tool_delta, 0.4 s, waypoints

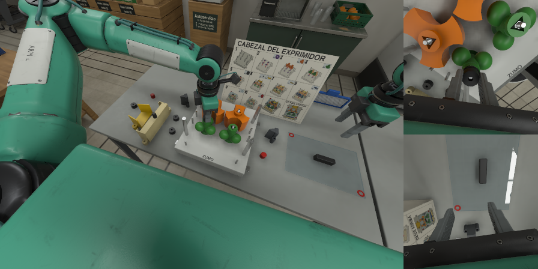R 483 387 281, 0 100 0, -24 -1 -97, 59. L 19 416 353, 0 100 0, 15 0 -99, 27. Base. Camera 1387, 0 84 54, 100 0 0

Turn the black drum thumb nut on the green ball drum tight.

R500500500500500500500 L499499500500499595474 B500500500
